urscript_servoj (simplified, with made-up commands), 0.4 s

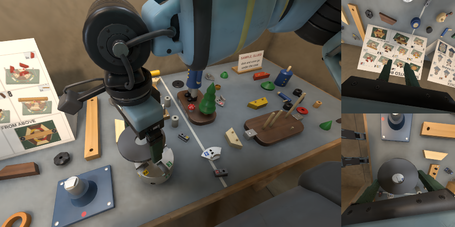R joints 146 20 -99 111 -66 82 -20, 407 -37 137, 0 0 -100, 95 30 0, 103. L joints 115 65 -32 116 83 -115 41, 466 383 310, 58 1 -81, 0 100 1, 33. Torso joints 364. Base. Head -20 45. Camera 205 -28 407, 66 -24 -71, -35 -94 0
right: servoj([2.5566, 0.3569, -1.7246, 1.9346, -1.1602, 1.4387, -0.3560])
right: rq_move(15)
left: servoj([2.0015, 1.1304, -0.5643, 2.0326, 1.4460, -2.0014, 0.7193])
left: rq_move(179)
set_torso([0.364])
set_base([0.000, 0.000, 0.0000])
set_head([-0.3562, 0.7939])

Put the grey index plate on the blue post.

right: servoj([2.5180, 0.1003, -1.6830, 1.6687, -1.1573, 1.4621, -0.5485])
right: rq_move(38)
left: servoj([2.0013, 1.1303, -0.5637, 2.0340, 1.4468, -2.0008, 0.7205])
set_head([-0.3538, 0.7929])
